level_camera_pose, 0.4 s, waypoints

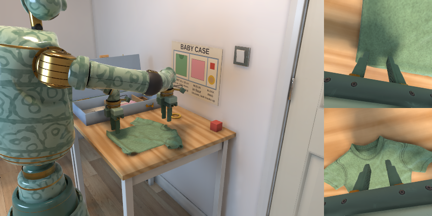R 22 510 1194, 0 100 0, 58 0 -82, 34. L -226 552 1147, 0 100 1, 56 1 -83, 40. Base. Camera 592, 0 36 93, 100 0 0
R506628548500600500558500418034 L443638537500600501556501417040 B500500500

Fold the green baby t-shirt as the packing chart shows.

R497631563500600501558501418037 L443640537
